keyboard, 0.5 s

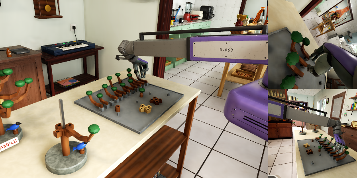R 73 455 1182, 28 94 -19, 58 0 82, 20, tips 15 31 122, 24 65 123, 7 65 122, -8 32 78, -19 32 70. Base. Camera 531, 2 42 91, 100 -5 0

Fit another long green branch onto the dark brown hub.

> d1 f10 x1
